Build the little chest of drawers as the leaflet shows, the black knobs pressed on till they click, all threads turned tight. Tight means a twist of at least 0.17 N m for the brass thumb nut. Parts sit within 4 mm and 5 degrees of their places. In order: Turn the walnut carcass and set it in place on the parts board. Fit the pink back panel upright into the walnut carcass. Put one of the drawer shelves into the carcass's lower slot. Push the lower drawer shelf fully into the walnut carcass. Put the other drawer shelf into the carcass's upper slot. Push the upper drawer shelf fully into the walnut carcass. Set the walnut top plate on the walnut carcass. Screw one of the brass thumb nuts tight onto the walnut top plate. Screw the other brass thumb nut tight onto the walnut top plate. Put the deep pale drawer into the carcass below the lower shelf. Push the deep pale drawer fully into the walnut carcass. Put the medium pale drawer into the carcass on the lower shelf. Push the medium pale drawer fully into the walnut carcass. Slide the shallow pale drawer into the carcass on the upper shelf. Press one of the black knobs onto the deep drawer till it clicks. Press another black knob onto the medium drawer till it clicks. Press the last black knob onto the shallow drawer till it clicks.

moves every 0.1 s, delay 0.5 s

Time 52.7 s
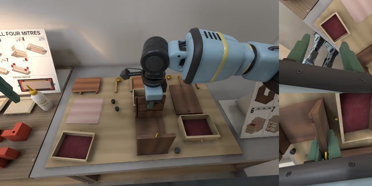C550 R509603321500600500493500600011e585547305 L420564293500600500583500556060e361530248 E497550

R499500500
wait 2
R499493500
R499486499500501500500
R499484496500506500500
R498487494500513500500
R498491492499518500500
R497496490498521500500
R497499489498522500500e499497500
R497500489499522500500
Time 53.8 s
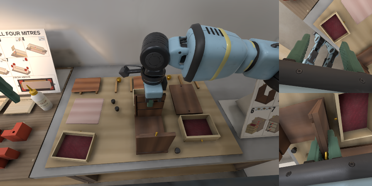C550 R508599320500600501495499600011e585545304 L421564293500600500583500556060e361530248 E497550

R497499489499522500500
R498500489499522500500
R497499490499522500500
R497499489499522500500
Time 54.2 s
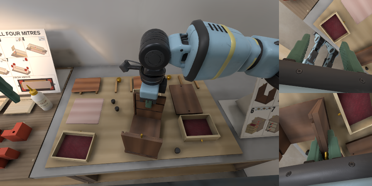C550 R507597317500600501523500597011e585544305 L420564293500600500583500556060e361530248 E497550

R497499489499522500500
R497499489499522501500e497497501
R497499489499522501500
R497499489499522501500
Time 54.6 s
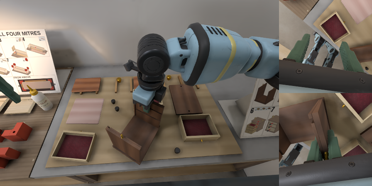C550 R506597312500600501555499584011e584544305 L421564293500600500583500556060e361530248 E497550

R497499489499523500500
R497500489499523500500
R497500489499522501500
R497499490499521501500
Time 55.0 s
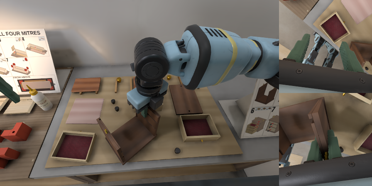C550 R505597307500600501580499561011e583543305 L420564292500600500583500556060e361529248 E497550

R498499492499516501500
R498499495500510501500
R499499497500505501500
hold
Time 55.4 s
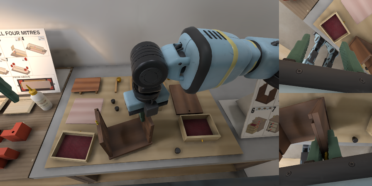C550 R504597303501600500596499529011e581542305 L421563292500600500583500556060e361530248 E497550

R500499500
hold
R500500500
R500504500501501501500
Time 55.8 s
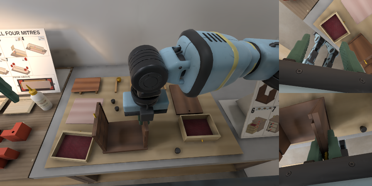C550 R503597300501600500600499508011e581543305 L421563292500600500583500556060e361530248 E497550

R501509500e501502499
R501510500500500501500e502503499
R501508500e502504499
R501507500
R500505500500500500523
